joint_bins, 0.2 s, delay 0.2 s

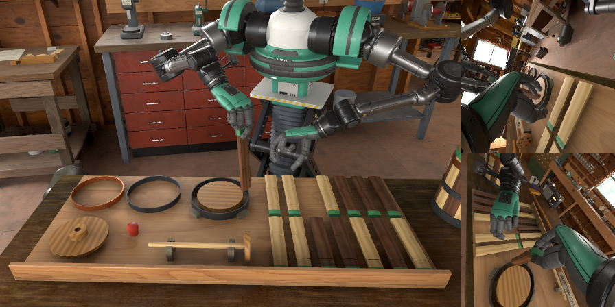R joints 71 34 -58 102 84 -67 -15, 482 17 1000, 3 12 -99, 27 96 13, 10, tips 13 34 126, 21 59 127, 3 59 127, -10 40 66, -21 39 60. L joints 42 73 -56 126 97 -36 -69, 406 123 885, 40 -21 -89, 9 98 -18, 40, tips 15 -19 124, 24 -74 125, 6 -74 125, -10 -40 66, -21 -39 59. Torso joints 255. Base. Camera 1251 368 1440, -76 -38 -52, -45 90 -1

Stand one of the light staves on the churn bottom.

129 130 125 138 91 111 196 0 128 128 128 128 127 128 128 128 128 128 128 128 128 128 128 135 104 123 112 104 103 187 106 128 128 128 128 128 128 128 128 128 128 128 128 128 128 128 128 128 128 128
